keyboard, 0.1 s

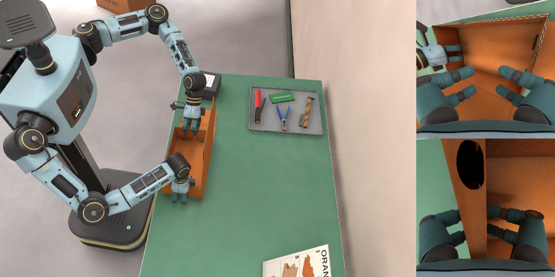R -105 1202 566, 0 100 0, 16 0 99, 5, tips 19 -15 108, 19 6 108, -19 6 109, -19 -14 108. L -74 1092 770, -9 83 -55, 14 56 82, 32, tips 19 25 110, 19 -23 109, -19 -23 109, -19 25 110. Base. Camera 1220, 0 82 57, 100 0 0

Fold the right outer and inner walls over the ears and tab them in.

R> a2 s12 x5 L> x2
